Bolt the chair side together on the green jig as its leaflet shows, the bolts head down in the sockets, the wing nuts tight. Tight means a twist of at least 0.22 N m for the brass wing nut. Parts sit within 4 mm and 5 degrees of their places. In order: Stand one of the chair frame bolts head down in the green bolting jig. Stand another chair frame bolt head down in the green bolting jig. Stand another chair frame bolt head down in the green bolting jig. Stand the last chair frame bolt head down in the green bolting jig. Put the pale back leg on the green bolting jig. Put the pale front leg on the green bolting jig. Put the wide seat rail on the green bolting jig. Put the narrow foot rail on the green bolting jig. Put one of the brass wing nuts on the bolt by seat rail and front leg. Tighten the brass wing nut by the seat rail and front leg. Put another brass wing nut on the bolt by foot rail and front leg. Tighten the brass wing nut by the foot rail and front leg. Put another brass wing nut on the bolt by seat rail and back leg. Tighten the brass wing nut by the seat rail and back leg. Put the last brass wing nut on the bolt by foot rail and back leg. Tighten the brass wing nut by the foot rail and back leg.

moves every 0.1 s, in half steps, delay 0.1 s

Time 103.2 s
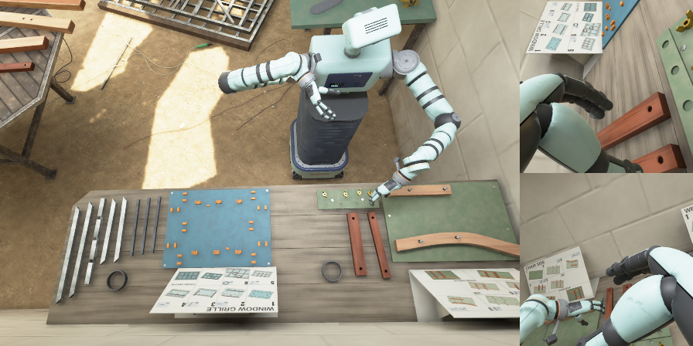C569 R550717392591535478476501403081t513490603i518589604m503590605e452738436 L599789325500594466591514538060t513497604i520424606m506425606e672765399

L421504484468546475500
L427504486470542477500
L454500493481526487500
hold
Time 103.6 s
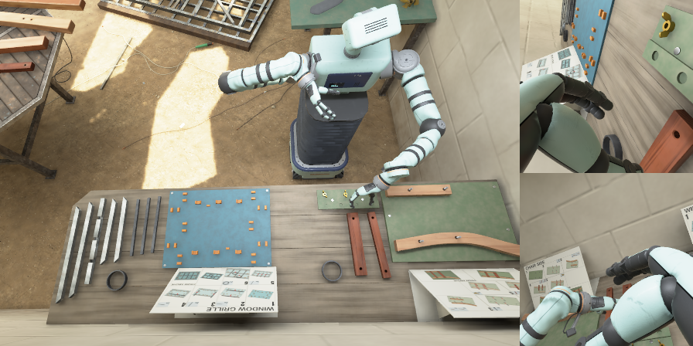C569 R549718392591535478476501403081t513490603i518589604m503590605e452738436 L582790320502585447600501505060t513497604i520424606m506425606e657766393

hold
L505498504500500500500
hold
B501500500
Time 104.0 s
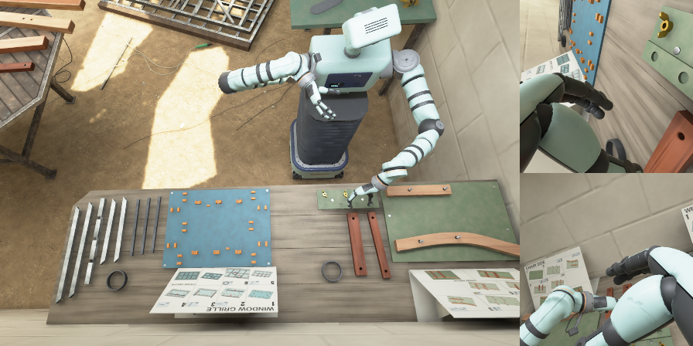C569 R550717392591535478476501403081t513490603i518589604m503590605e452738436 L582790320502584445600500503060t513497604i520424606m506425606e655766392

B508500500
B521500500
L502502494 B534500501
B544500501
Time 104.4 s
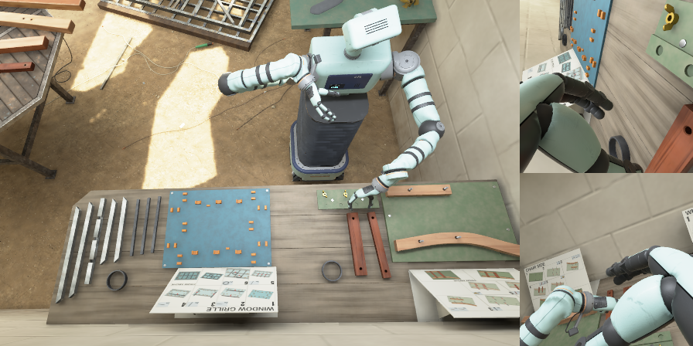C569 R550717388591534477476500403081t513490603i518589604m503590605e452738431 L582789315502583445600500503060t513497604i520424606m506425606e655766388

B549500501
B549500501
B543500501
B532500500
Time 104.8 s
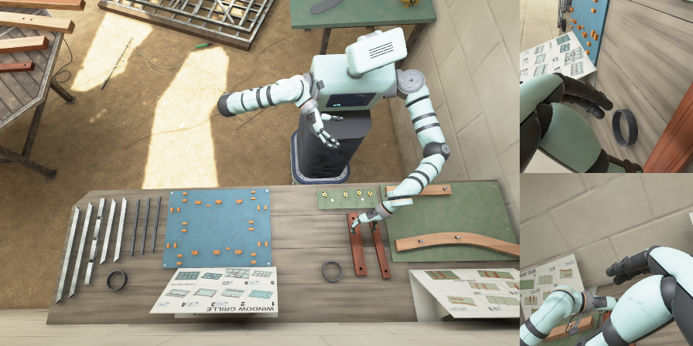C569 R550718362591535478476501403081t513490603i518589604m503590605e452738410 L582791291502584446600500504060t513497604i520424606m506425606e655766368

B519500500
hold
hold
hold
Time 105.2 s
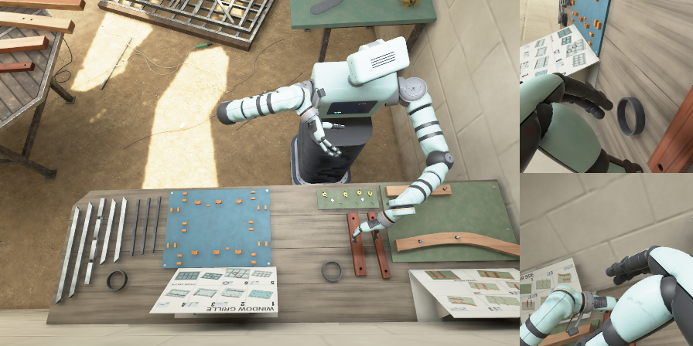C569 R550717357591535478476501403081t513490603i518589604m503590605e452737401 L582790286502584446600500504060t513497604i520424606m506425606e656766358

hold
hold
hold
hold
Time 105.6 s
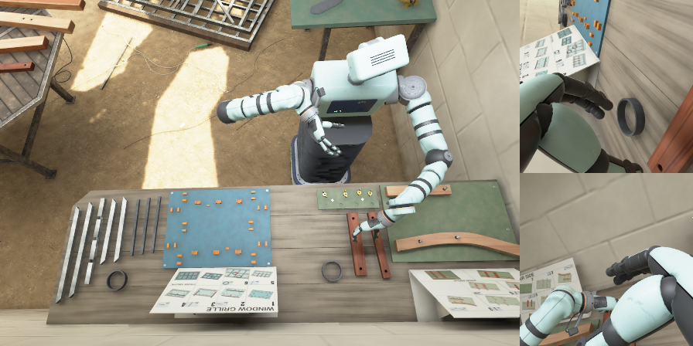C569 R550718357591535478476501403081t513490603i518589604m503590605e452738401 L582790285502584446600500504060t513497604i520424606m506425606e656766358

hold
hold
hold
L502516501
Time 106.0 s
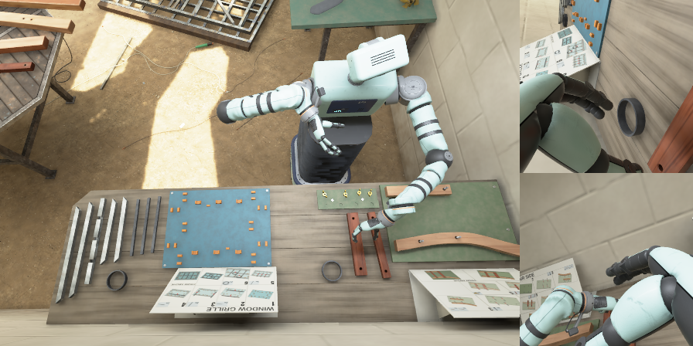C569 R550717358591535478476501403081t513490603i518589604m503590605e452738401 L582790286502584445600500504060t513497604i520424606m506425606e656766358

L501530498
L502526501
L501516503
L501506503
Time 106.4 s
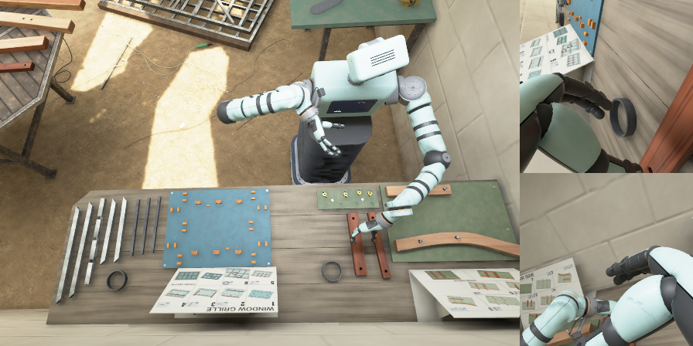C569 R550718357591535478476501403081t513490603i518589604m503590605e452738401 L582796285502584446600500504060t513497604i520424606m506425606e655769359

hold
hold
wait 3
L504496501
hold
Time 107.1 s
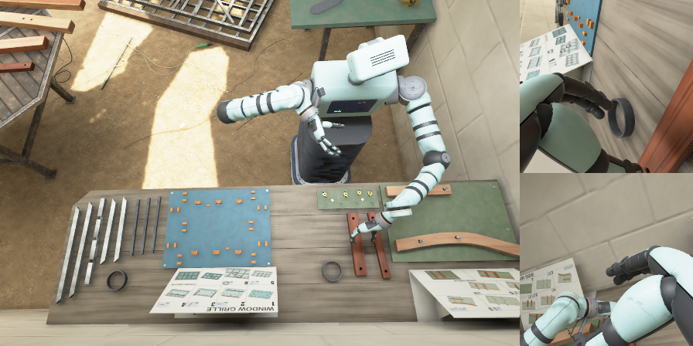C569 R550717357591535478476501403081t513490603i518589604m503590605e452738401 L582796285502584446600500504060t513497604i520424606m506425606e655769359

hold
L503498503
hold
L501502503
L499526504
L498552506
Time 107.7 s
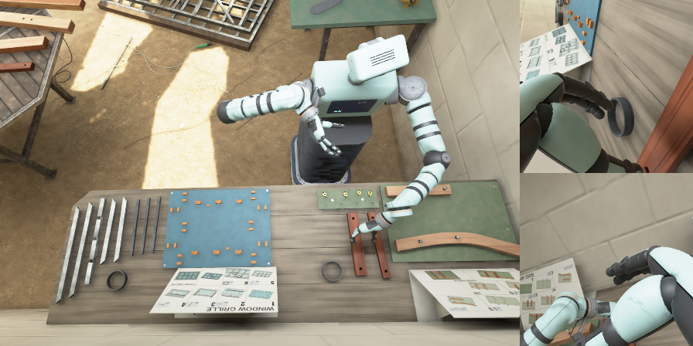C569 R550717357591535478476501403081t513490603i518589604m503590605e452738401 L583797285502584446600500504060t513497604i520424606m506425606e656770359

L499562504
L499564504
L499556504
L501544504
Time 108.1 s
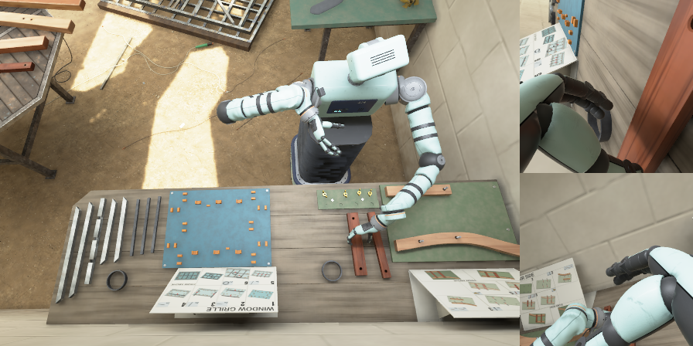C569 R550717357591535478476501403081t513490603i518589604m503590605e452738401 L582810286502584446600500504060t513497604i520424606m506425606e654777361

L501530504
L501518503
L501508503
hold
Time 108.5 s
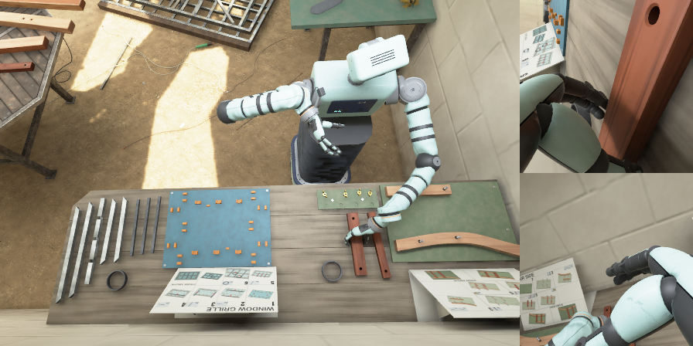C569 R550717358591535478476501403081t513490603i518589604m503590605e452738401 L582818286502584446600500504060t513497604i520424606m506425606e653781362

hold
Lt500497500i501501500m500503500
Lt500494500i501503500m500505500
hold
Lt500495500i500503500m500505500
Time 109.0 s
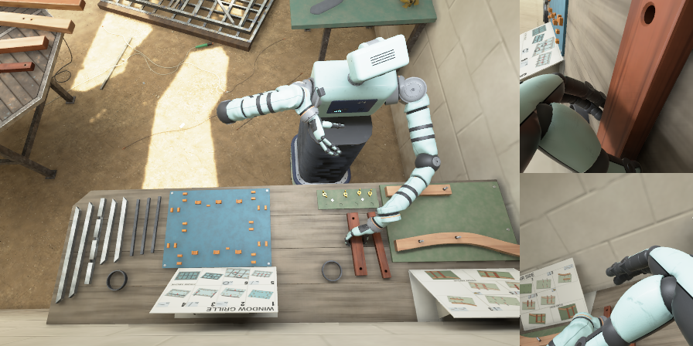C569 R550717357591535478476501403081t513490603i518589604m503590605e452738401 L582819286502584446600500504054t513494604i520425606m506428606e653781362

Lt500495500i500503500m500505500
Lt500495500i500504500m500505500
Lt500501500m500506500
Lt500501500i500504500m500501500
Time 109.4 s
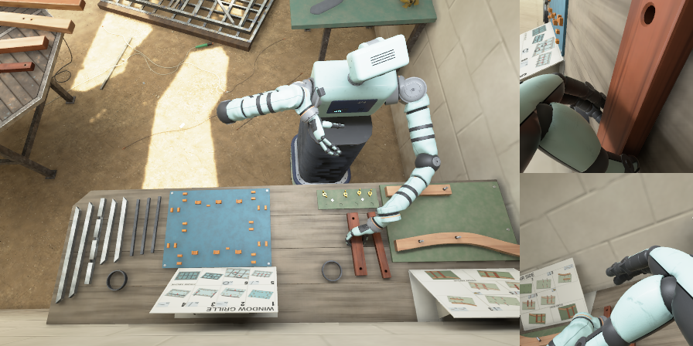C569 R550717357591535478476501403081t513490603i518589604m503590605e452738401 L582819286502584446600500504047t513490604i520429606m506433606e653781362

Li500504500
Li500504500
Li500504500
Li500505500
hold
Li501502500
Lt500492500i500503500m500505499
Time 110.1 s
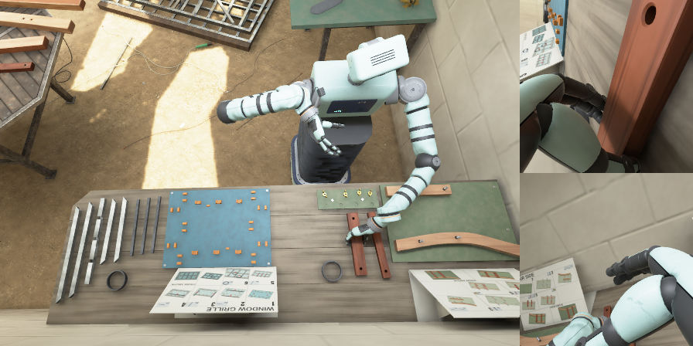C569 R550717357591535478476501403081t513490603i518589604m503590605e452738401 L582819286502584446600500504044t513491605i520434606m506434606e653781362

Lt501484498i500507499m500508498
Lt501478496i499510498m499511497
Li499510498
Lt501478496i499512498m499512497
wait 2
L504484501
L504468501t501485498i500508499m500508498
L507446504t501484498i500509499m500509498
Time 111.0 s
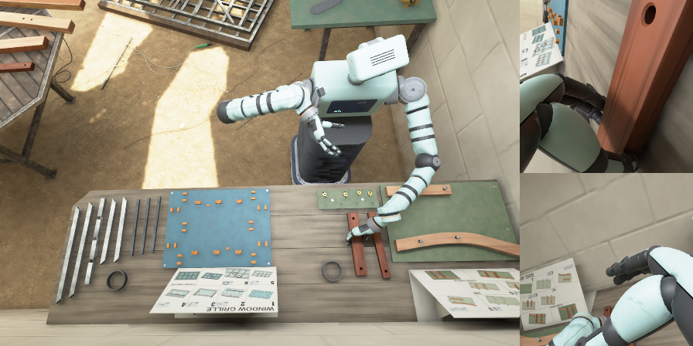C569 R550718357591535478476501403081t513490603i518589604m503590605e452738401 L582818286502584446600500504041t513489604i519435605m505435605e654781362

L518432508t501485498i500508499m500508498
L551436517t501482498i499509499m500509498
L588452527499502502500t501480496i499510498m500510497
L607464532t501478496i499511498m500511497
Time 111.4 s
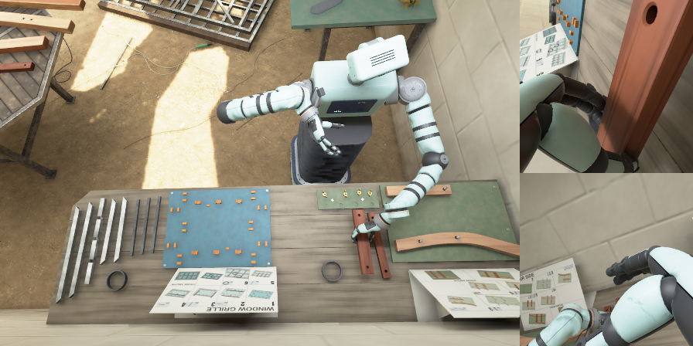C569 R550717357591534478476501403081t513490603i518589604m503590605e452738401 L587806287502584445600500504042t513490605i520435605m506435605e660775362

L613470534
L613476534m499511497
L613480534
L613482534
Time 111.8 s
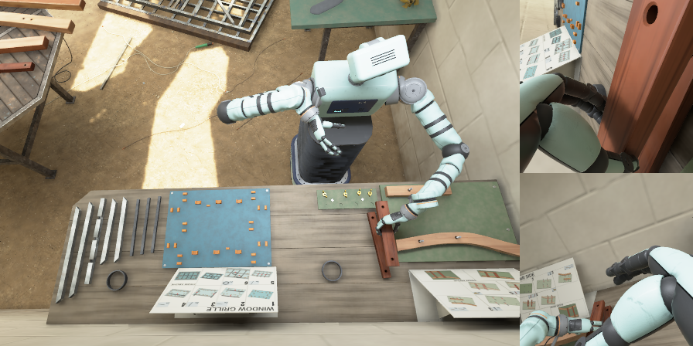C569 R551717357591535478476501403081t513490603i518589604m503590605e452738401 L611799295501583445600501503041t513489605i520435605m506435605e681773372

L613484534503502499500
L613488534
L616488532
L616490532
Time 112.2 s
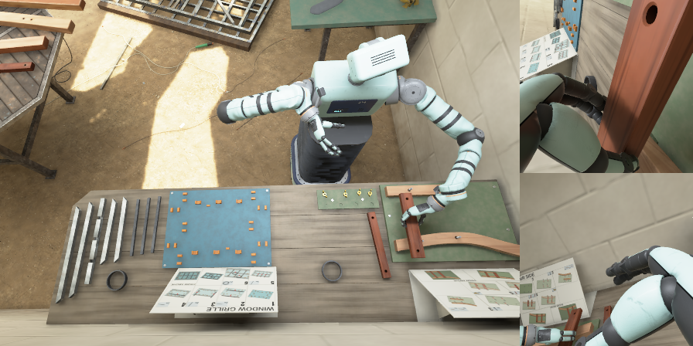C569 R551717357591535478476501403081t513490603i518589604m503590605e452738401 L636797302501584445600500502041t513489605i520435605m506435605e696770385

L613492534
L613496534e537478559
L611500533e530478554
L596500528
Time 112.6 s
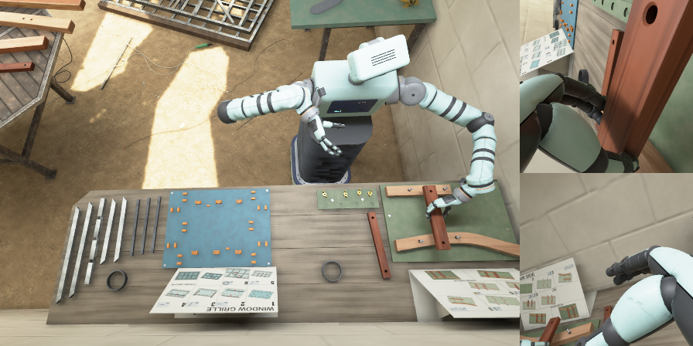C569 R551717358591535478476501403081t513490603i518589604m503590605e452738401 L660795310501584445600500502041t513489605i520435605m506435605e706765400

L576500524500500500500
L556502517
L538500513
L522498510
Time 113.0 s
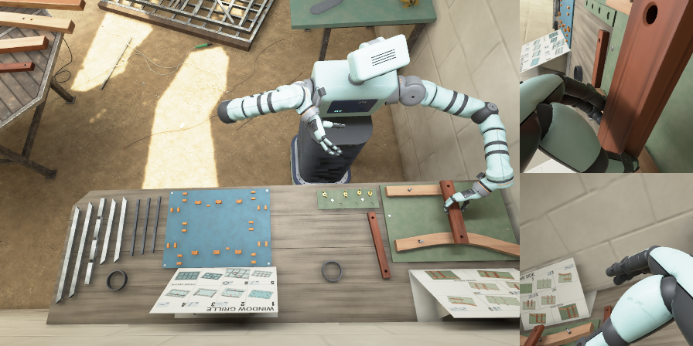C569 R551717358591535478476501403081t513490603i518589604m503590605e452738401 L678796315500584445600501502041t513489605i520435605m506435605e710763408

L513496506
L505494504
hold
hold
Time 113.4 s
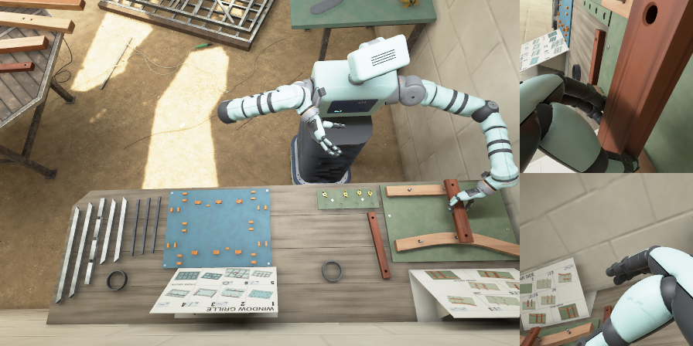C569 R551717357591535478476501403081t513490603i518589604m503590605e452738401 L682797316501584445600500502041t513489605i520435605m506435605e710763410

L499496504
hold
L497498503
L497504503
L495510503
L495508503502500501500
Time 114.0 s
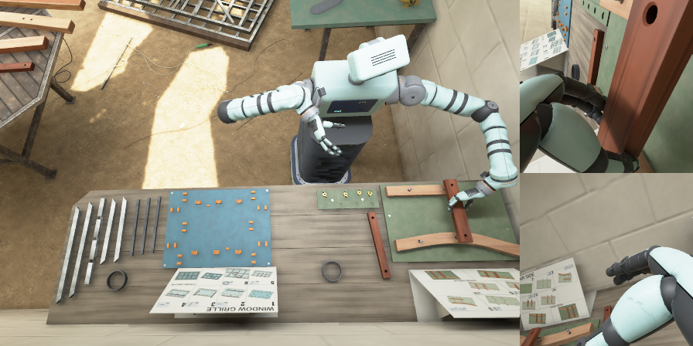C569 R551717357591535478476501403081t513490603i518589604m503590605e452738401 L681798316501584445600500502041t513489605i520435605m506435605e710763410

L497506503
L499504504
L499504504
L499504504
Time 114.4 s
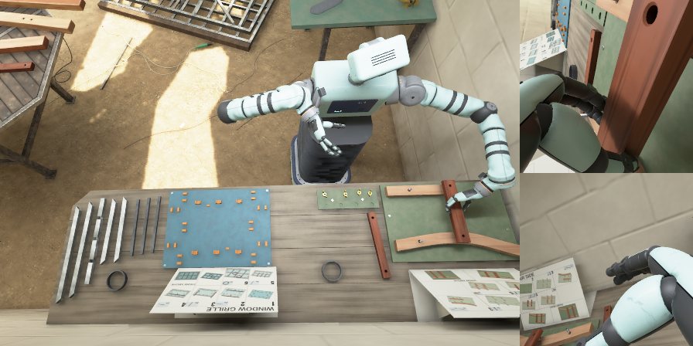C569 R551717357591535478476501403081t513490603i518589604m503590605e452738401 L681800316500584446600501502041t513489605i520435605m506435605e710764410

L499506502
L499510502
L499508504
hold
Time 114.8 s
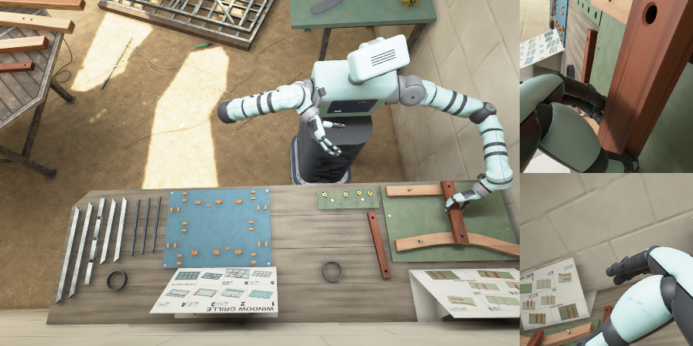C569 R551717357591535478476501403081t513490603i518589604m503590605e452738401 L681803316500584446600501502041t513489605i520435605m506435605e710766410

hold
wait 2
L497496501
L496496501
L495494503
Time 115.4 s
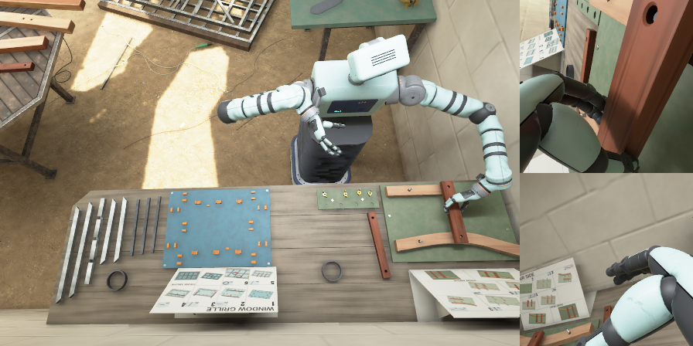C569 R551717357591535478476501403081t513490603i518589604m503590605e452738401 L681803316500584446600501502041t513489605i520435605m506435605e710766410

hold
hold
hold
L499506502
L499514502497500501500
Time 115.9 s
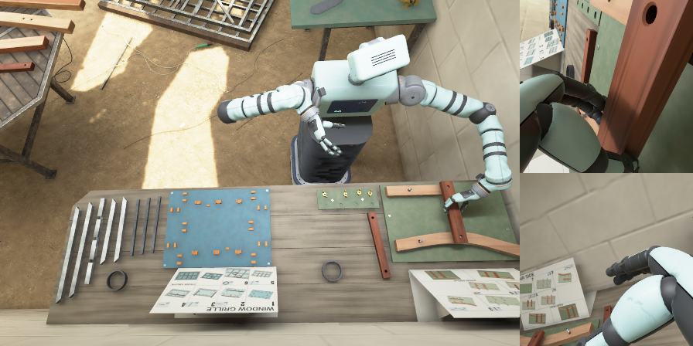C569 R551717357591535478476501403081t513490603i518589604m503590605e452738401 L680803316500584446600501502041t513489605i520435605m506435605e710766410

L499512502
L501508504500500500500
Lt500478496m500510498
hold
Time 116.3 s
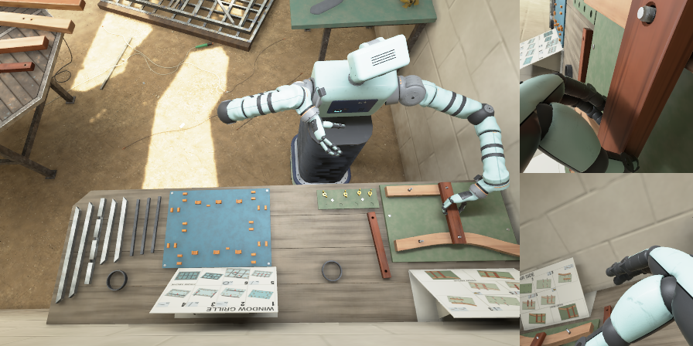C569 R551717357591535478476501403081t513490603i518589604m503590605e452738401 L681807316500584446600501502041t513489605i520435605m506435605e710768410

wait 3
Lt500489499i499506499m500506499
Lt501500500i500501500m500501500
Lt500501500i500499500m500499500
Lt500501500i500498500m500498500
Lt500501500i500498500m500497500
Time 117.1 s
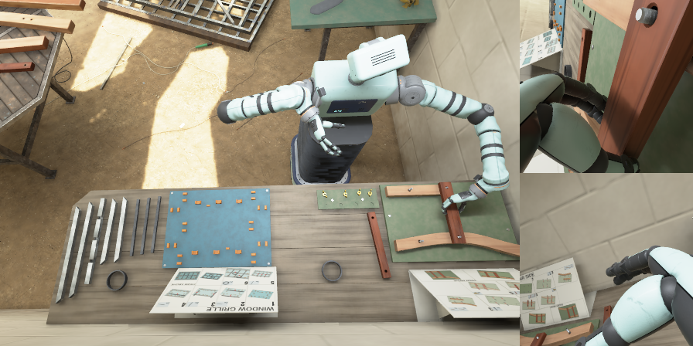C569 R551717357591535478476501403081t513490603i518589604m503590605e452738401 L681807316500584446600501502046t512492605i520433605m506433606e710768410

Lt500502500i500497500m500497500
Lt500508500i500492500m500492500
Lt500506500
Lt500503500
hold
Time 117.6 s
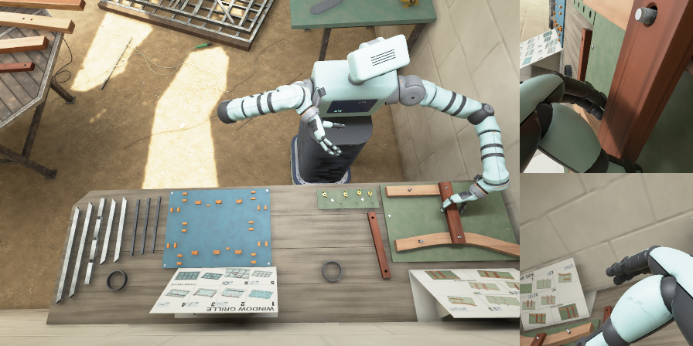C569 R551717357591535478476501403081t513490603i518589604m503590605e452738401 L681807316500584446600501502059t512498605i520426605m506426606e710768410

Lm499499499
hold
L497482501
L496456501
L472448490
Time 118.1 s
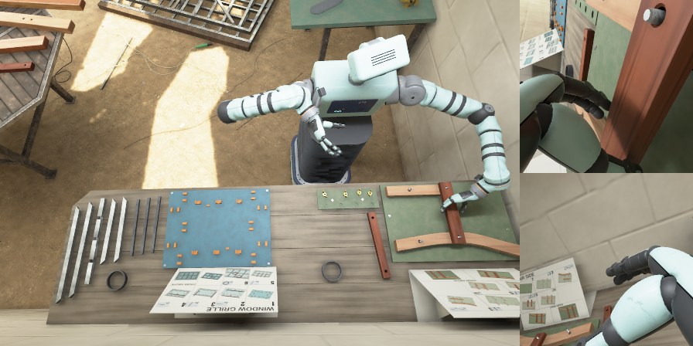C569 R551717357591535478476501403081t513490603i518589604m503590605e452738401 L680804316500584446600501502059t512497605i520425605m505424605e710768410

L430458475500498500500
L401472463500496500500e477498444
L387480458500496500500
L384484457498496499500
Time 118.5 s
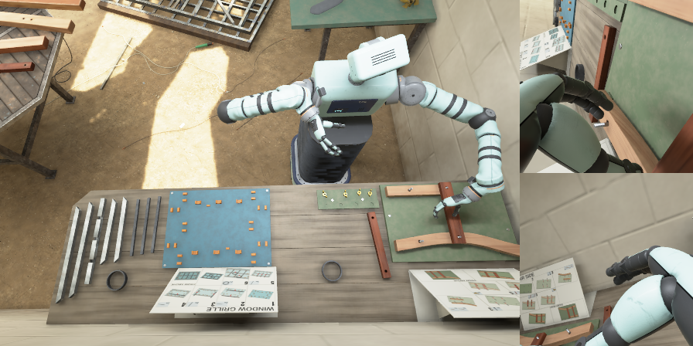C569 R551717357591535478476501403081t513490603i518589604m503590605e452738401 L664797309501584446600501504059t512497605i520425605m505424605e707765402

L383488459498496499500
L383490459498496499500
L386492457498496499500
L384496457499496502500
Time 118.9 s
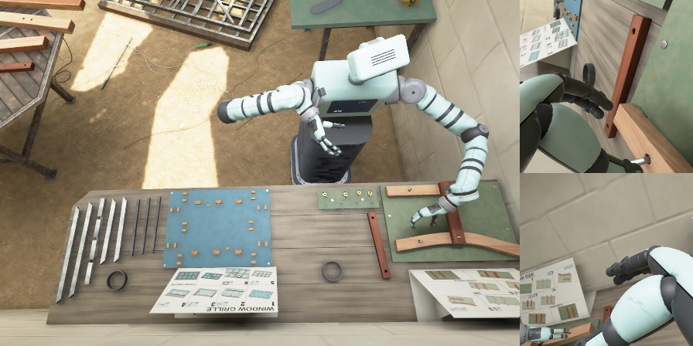C569 R551717357591535478476501403081t513490603i518589604m503590605e452738401 L639795298504584446600500507059t512497605i520425605m505424605e697767386

L383500459499496502500
L391500461498496499500
L406502466498496499500
L426504475
